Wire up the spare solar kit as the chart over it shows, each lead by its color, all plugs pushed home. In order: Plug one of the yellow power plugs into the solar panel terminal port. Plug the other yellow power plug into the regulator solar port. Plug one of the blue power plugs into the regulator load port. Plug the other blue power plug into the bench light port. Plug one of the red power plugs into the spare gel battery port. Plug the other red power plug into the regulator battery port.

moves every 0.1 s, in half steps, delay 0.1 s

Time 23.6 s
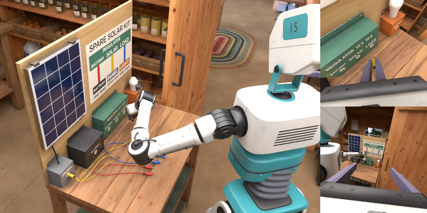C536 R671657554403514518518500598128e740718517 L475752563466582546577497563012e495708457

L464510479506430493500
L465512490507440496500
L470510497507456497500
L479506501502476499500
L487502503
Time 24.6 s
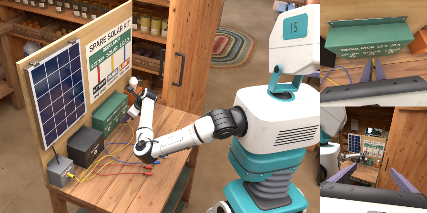C536 R671657554403514518518500598128e740718517 L465755560451582530539490591012e499715467

L476500507
L484500507
L482498506
L477498509
L473496510
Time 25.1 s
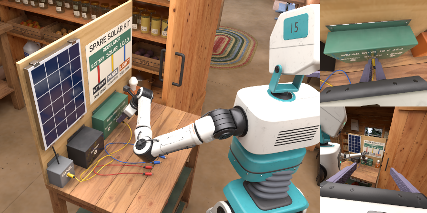C536 R671657554403514518518500598128e740718517 L462755561453583529539490591012e499714469

L471496512
L475496511
hold
hold
L487498505
L496500501504498507518
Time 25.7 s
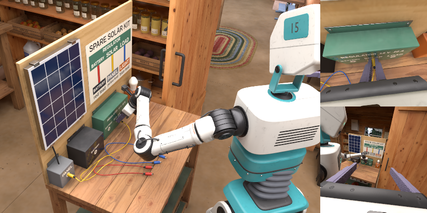C536 R671657553403514518518500598128e740718517 L461755562454584529539491591012e499714470

L498500500
hold
hold
hold
hold
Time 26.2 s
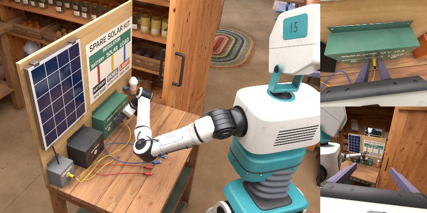C536 R671657554403514518518500598128e740718517 L461755562451582529539490592030e499714468

hold
hold
L516484491500506500500
L532470479500516500500
L540468468498544500500
L541474464496570499500e471426395
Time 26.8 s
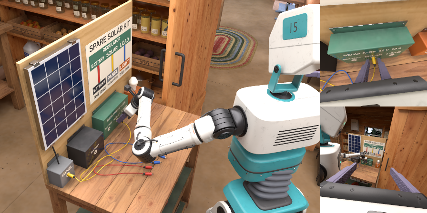C536 R671657554403514518518500598128e740718517 L465751559454582534548490587030e496709459

L543480467496578499500e484434400
L544484469498576500500e508478422
L543488467498578501500e519502437
L542490460498582501500e520506449
L540490458498584501500e516508467
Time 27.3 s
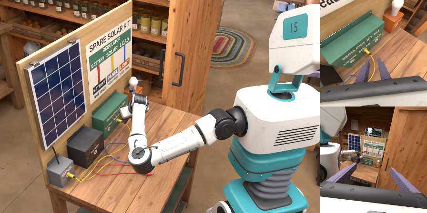C536 R671657554403514518518500598128e740718517 L477746549486583554594493534030e497703438

L543494457498586501500
L543498457498588501500
L543500457498588501500
L543500457499586504500
L543502455499586504500
